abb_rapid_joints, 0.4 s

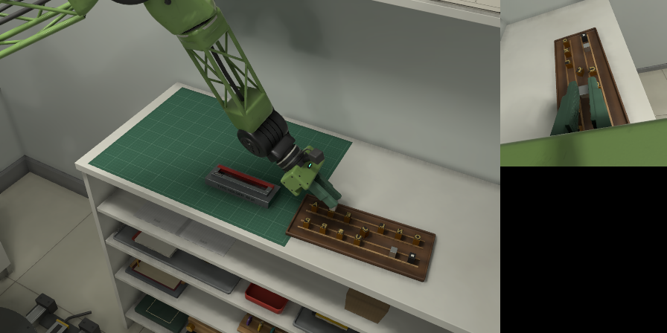R joints 5 62 92 -126 35 -25, 1078 -207 93, 62 -52 -59, -65 -76 0, 16. Torso joints 814. Base. Camera 664 -960 924, 20 73 -65, 97 -25 1
MoveAbsJ [5.3,61.9,92.3,-126.3,35.3,-25.3], vmax, fine, tool0;
g_MoveTo 15.8;
Set_torso [814.0];
Set_base [0.0,0.0,0.0];

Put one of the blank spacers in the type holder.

MoveAbsJ [0.2,59.4,101.7,-124.9,41.5,-19.4], vmax, fine, tool0;
g_MoveTo 0.0;
Set_base [0.1,0.2,0.0];
